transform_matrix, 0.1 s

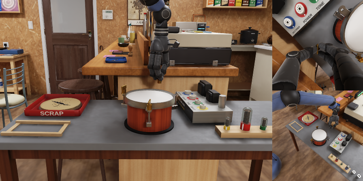R 449 -1086 156, 1 -1 -100, -33 94 -1, 1, tips 0 -12 176, 15 11 178, -15 11 178. Base. Camera -358 -455 369, 82 -51 -27, -53 -85 1
matrix: -0.943 -0.332 0.011 0.449 -0.332 0.943 -0.007 -1.086 -0.008 -0.010 -1.000 0.156; gripper: 0.001; thumb: 0.000 -0.012 0.176; index: 0.015 0.011 0.178; middle: -0.015 0.011 0.178
base: 0.000 0.000 0.000

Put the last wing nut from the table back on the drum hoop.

matrix: -0.943 -0.332 0.006 0.424 -0.332 0.943 -0.002 -1.079 -0.005 -0.004 -1.000 0.181; thumb: 0.000 -0.005 0.173; index: 0.015 0.006 0.176; middle: -0.015 0.005 0.176
